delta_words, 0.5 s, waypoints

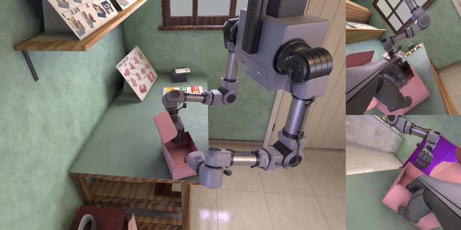R 8 816 918, 4 99 -13, 27 -13 -95, 13, tips 15 37 123, 22 65 125, 5 65 124, -13 66 121, -32 65 110. L 79 770 685, -11 92 38, 24 40 -89, 31, tips 15 -24 125, 22 -69 125, 5 -72 126, -13 -70 122, -33 -71 109. Base. Camera 1653, -2 58 81, 100 4 0

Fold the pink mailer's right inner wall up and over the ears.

R away 2 tipnear 10 tipright 3 close 13t504526487i499484495m500492498r500498500l500497499 L right 2 down 8 near 4 tipnear 1 tipright 1 close 15t500500500i500503499m500517495r500500500l500500500
